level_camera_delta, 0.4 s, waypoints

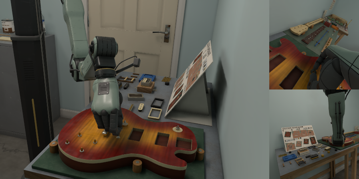R -30 412 641, 22 97 6, -11 9 -99, 5, tips 23 38 128, 24 71 131, 8 53 81, -14 50 72. Base. Camera 498, 2 39 92, 100 -5 0

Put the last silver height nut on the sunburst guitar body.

R499510500499501498495t500503498i501496498m500500500r500500500 B500500500
